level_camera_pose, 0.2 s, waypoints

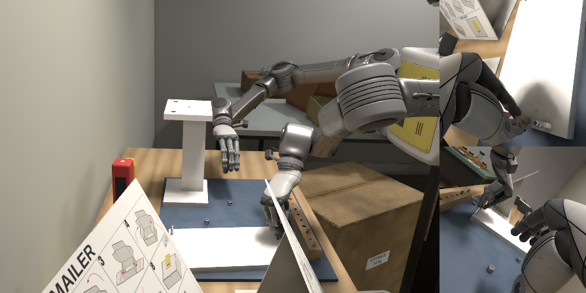R 62 496 1148, 4 88 -47, 11 -48 -87, 98, tips 9 -6 134, 25 109 135, 7 108 136, -11 109 131. L 178 536 875, 21 97 -14, 62 -2 79, 0, tips 17 -40 134, 18 -60 135, 7 -48 70, -11 -45 62. Base. Camera 590, 2 35 94, 100 -6 0
R515624537504588453511452413098t500500500i500500500m500500500r500500500 L544634469521597486562498579000t500500500i500500500m500500500r500500500 B500500500

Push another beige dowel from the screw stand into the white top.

Rt500499500 Lt500494498i501506498m500501501
